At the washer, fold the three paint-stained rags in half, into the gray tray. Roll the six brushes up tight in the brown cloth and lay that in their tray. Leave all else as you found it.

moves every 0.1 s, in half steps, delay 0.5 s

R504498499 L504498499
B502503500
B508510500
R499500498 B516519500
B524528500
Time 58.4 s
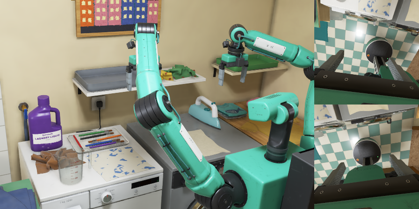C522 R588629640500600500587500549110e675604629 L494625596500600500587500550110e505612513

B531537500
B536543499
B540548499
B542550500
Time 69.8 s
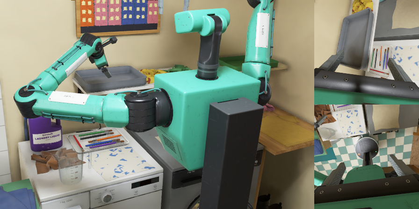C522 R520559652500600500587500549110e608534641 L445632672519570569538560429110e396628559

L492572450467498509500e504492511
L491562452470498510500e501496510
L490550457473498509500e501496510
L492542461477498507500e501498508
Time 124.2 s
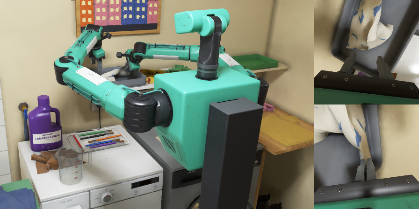C522 R463652750462564566468423556003e575612693 L427643716500591542565532431052e419612602

hold
hold
hold
L501498504499502503496
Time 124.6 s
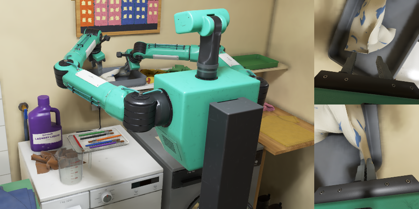C522 R463652750462564566468423556003e575612693 L427647718502590544568531434049e419615602

L501500510498504507483
L503504522494508514500
L502506531492510521486
L503508537491512526500
L502508539491512526490
L501510537493512523500
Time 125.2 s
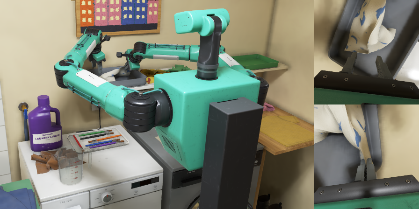C522 R463652750462564566468423556003e575612693 L427647718501590544568531433045e420615603

L502512531494510521500
L500522521497506516500
L500530513497504511500
L499536504
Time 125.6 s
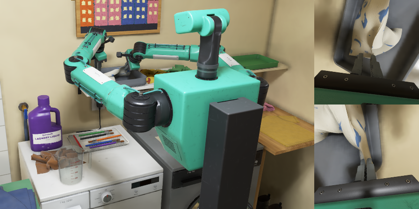C522 R463652750462564566468423556003e575612693 L427648725492592540558536427018e428613611

L503536501500500500503
L501530497502500499503
L501518497502500499497
hold
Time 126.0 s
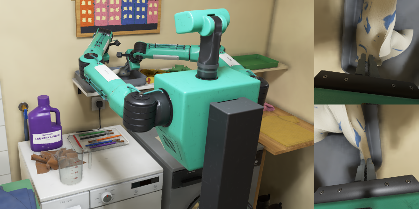C522 R463652750462564566468423556003e575612693 L427652733482591536547540421007e440612619

hold
L503498495
hold
hold
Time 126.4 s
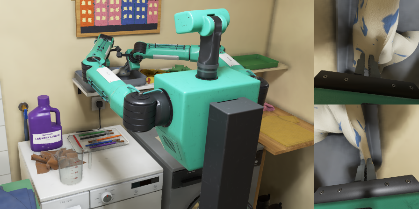C522 R463652750462564566468423556003e575612693 L427660734480591536545541421010e441616621

hold
hold
hold
hold
hold
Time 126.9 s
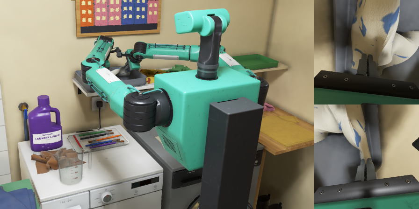C522 R463652750462564566468423556003e575612693 L427661734480591536545541421003e441617621

L502500493
L502504493
L501506496
L501506497
L503506495
L503506495
L501506496499500503500
L503506495
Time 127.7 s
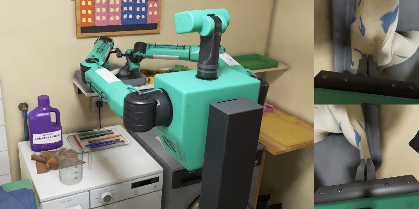C522 R463652750462564566468423556003e575612693 L427662734480591536546541421003e440618620

L503506495
L501506496
L501508496
L501508496
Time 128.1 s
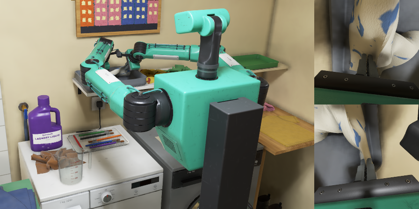C522 R463652750462564566468423556003e575612693 L427664734480591536545541421003e440619620

L500508494
L503498495
L501498496
hold
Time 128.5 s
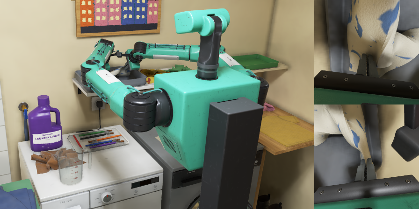C522 R463652750462564566468423556003e575612693 L427665734480591535545541421003e441619621

hold
hold
hold
hold
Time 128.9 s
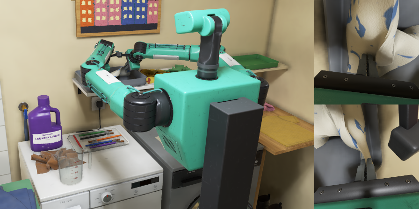C522 R463652750462564566468423556003e575612693 L427666734480591535545541421003e440620621

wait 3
L500498494
L499496492
L497494490
L496492489
L496492489
L496492489
L494494489
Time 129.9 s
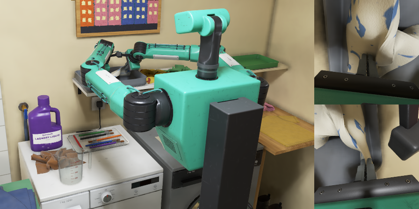C522 R463652750462564566468423556003e575612693 L427666734480591535545541421003e440620621

L494496489
L494498489
L493498490
L493498490
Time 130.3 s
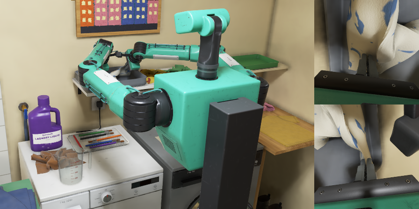C522 R463652750462564566468423556003e575612693 L426665732479591535545541421003e438619619

L493498490
L493498490
L493498490
L494498489
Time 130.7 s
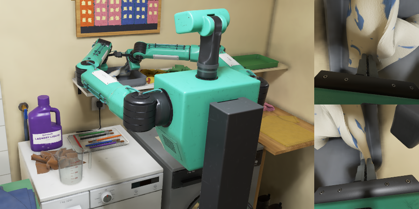C522 R463652750462564566468423556003e575612693 L424665731479591535545541421003e436619618

L494498489
L492498488
L493498490
L493498490
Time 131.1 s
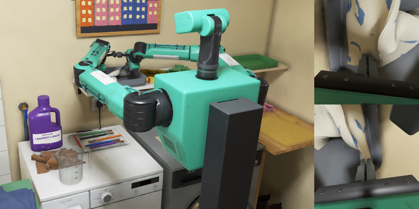C522 R463652750462564566468423556003e575612693 L422665729479591535545541421003e434620616

L493498490
L493498490
L493498490
L493498490
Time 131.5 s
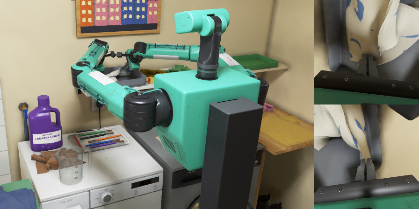C522 R463652750462564566468423556003e575612693 L420665728479591535545541421003e432620615

L494498489
L494498489
L493498490
L493498490
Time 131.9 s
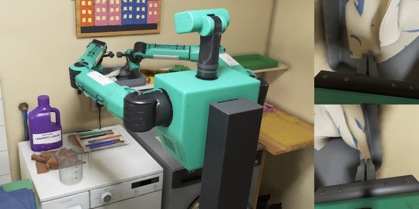C522 R463652750462564566468423556003e575612693 L418665726480591535545541421003e430620613

L493498490
L493498490
L493498492
L495496491
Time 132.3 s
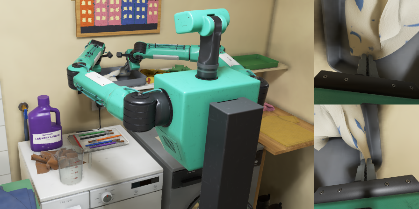C522 R463652750462564566468423556003e575612693 L417665725480591535545541421003e429620612

L498496492
hold
L501498496
hold
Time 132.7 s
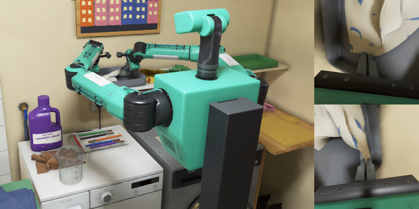C522 R463652750462564566468423556003e575612693 L415665723480591535545541421003e427621611

hold
L503492497499498498504
L506484494499498498506
L510472491
L511462488502500499508
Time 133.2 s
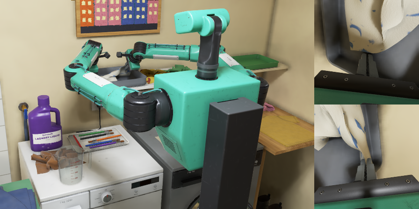C522 R463652750462564566468423556003e575612693 L414665723480591535545541421003e426621610

L520456489501500497500e504478499
L528456489502498493515e504478501
L539460492503494489500
L546468494503492484513
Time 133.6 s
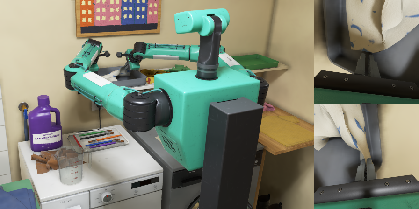C522 R463652750462564566468423556003e575612693 L414663722480592535546540421008e426620610

L549476495505494484500
L544482494505494484505
L532488496505494488500
L522490497502496493500
